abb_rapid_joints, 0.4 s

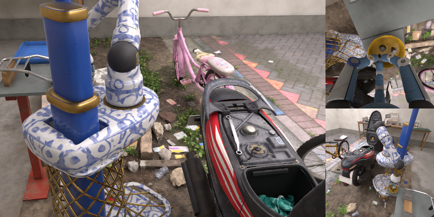R joints -34 51 50 109 -54 48 109, 199 421 36, -1 0 -100, 100 7 -1, 7, tips 0 -12 145, 10 6 146, -10 5 145. Torso joints 478. Base. Camera -696 -799 705, 68 55 -49, 64 -77 3
MoveAbsJ [-33.7,51.4,50.1,108.6,-53.7,47.5,109.0], vmax, fine, tool0;
g_MoveTo 7.2;
Set_thumb [0.0,-12.2,145.3];
Set_index [10.3,5.9,145.7];
Set_middle [-9.7,4.7,145.3];
Set_torso [478.0];
Set_base [0.0,0.0,0.0];

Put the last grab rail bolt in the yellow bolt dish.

MoveAbsJ [-34.1,51.9,49.5,108.6,-54.1,47.0,109.3], vmax, fine, tool0;
g_MoveTo 0.0;
Set_thumb [1.0,-7.3,143.4];
Set_index [4.4,-1.1,141.8];
Set_middle [-8.0,6.2,144.8];
Set_base [0.0,0.1,0.0];
